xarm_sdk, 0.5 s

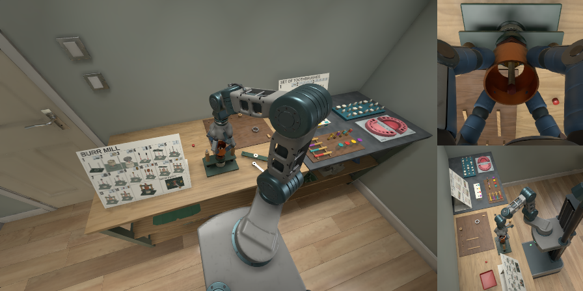R 470 8 996, 0 0 -100, 69 72 0, 54, tips 0 -36 157, 37 0 158, 0 37 157, -36 0 157. Base. Head -15 50. Camera 14 143 1562, 62 -17 -76, -26 -97 0
arm.set_servo_cartesian([470.2, 8.3, 996.1, 179.9, 0.2, 136.0])
arm.set_gripper_position(285)
arm.move_thumb(0.0, -35.8, 157.1)
arm.move_index(37.4, 0.0, 157.6)
arm.move_middle(0.0, 37.1, 157.4)
arm.move_ring(-35.6, 0.0, 157.1)
base.move(0.0, 0.0, 0.0)
head.move(-15.1, 49.9)

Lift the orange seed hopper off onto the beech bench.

arm.set_servo_cartesian([477.2, 11.5, 1076.8, 180.1, 0.1, 136.1])
arm.set_gripper_position(207)
arm.move_thumb(0.0, -27.8, 154.4)
arm.move_index(23.6, 0.0, 153.0)
arm.move_middle(0.0, 24.0, 153.1)
arm.move_ring(-24.8, 0.0, 153.3)
base.move(0.1, 0.0, 0.0)
